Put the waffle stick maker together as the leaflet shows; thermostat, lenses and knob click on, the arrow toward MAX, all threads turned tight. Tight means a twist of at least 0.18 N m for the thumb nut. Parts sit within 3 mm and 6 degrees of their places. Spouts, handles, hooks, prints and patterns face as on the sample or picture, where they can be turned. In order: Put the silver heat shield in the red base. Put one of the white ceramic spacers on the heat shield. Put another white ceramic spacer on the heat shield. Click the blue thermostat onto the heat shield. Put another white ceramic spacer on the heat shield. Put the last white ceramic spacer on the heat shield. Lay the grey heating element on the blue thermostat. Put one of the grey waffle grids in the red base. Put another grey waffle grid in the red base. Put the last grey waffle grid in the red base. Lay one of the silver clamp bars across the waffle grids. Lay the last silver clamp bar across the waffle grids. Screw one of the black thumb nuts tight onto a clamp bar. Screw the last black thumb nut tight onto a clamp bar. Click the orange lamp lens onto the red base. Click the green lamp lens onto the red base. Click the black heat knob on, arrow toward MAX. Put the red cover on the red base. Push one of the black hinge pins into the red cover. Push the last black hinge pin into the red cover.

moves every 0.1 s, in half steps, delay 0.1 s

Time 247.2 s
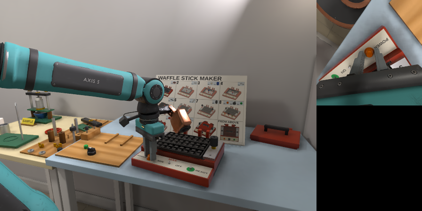C514 R490585404500600500443500582024

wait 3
R500488500
R497476501
R485468506500502500500
R469468515
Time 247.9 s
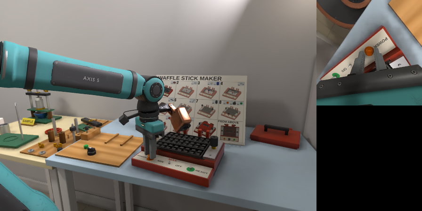C514 R490582405500600499443500582024

R443476528500506500500
R421484541500508500500
R405492548502510501500
R401496551502510501500
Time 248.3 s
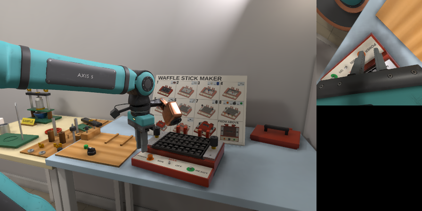C514 R479579410501600499447501585024

R401500551502508501500
R401502551502508501500
R399504551501508503513
R399504551501510503500
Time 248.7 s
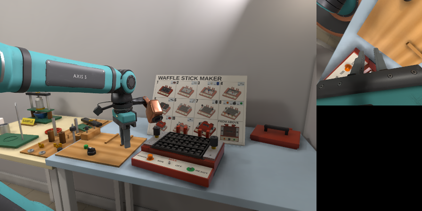C514 R463579418501600500451501587037

R398504553501510503500
R395506554501510503500
R391506557501510503500
R388508559501510503500
